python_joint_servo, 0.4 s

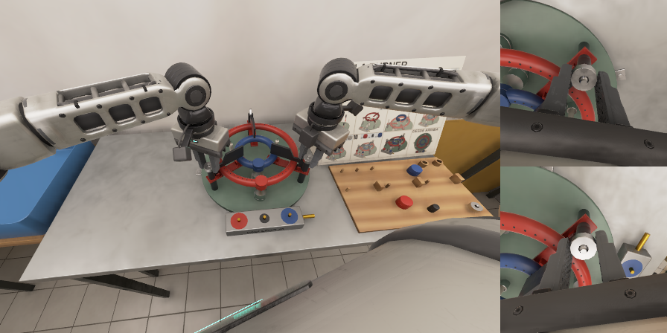R joints 68 72 -76 123 80 -87 124, 354 -292 966, 0 0 -100, -96 -27 0, 28. L joints 84 6 -92 83 84 -87 -146, 427 -44 969, 0 0 -100, 69 72 0, 28. Torso joints 475. Base. Head -22 52. Camera 110 -28 1341, 58 -23 -78, -37 -93 0
right.servo_j([1.185, 1.258, -1.332, 2.139, 1.402, -1.524, 2.171])
right.gripper.move(0.028)
left.servo_j([1.460, 0.103, -1.598, 1.454, 1.464, -1.520, -2.552])
left.gripper.move(0.028)
torso.move(0.475)
base.move(0.000, 0.000, 0.000)
head.move(-0.383, 0.899)

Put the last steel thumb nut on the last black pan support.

right.servo_j([1.192, 1.260, -1.325, 2.143, 1.412, -1.535, 2.174])
right.gripper.move(0.038)
left.servo_j([1.466, 0.106, -1.592, 1.459, 1.470, -1.527, -2.552])
left.gripper.move(0.038)
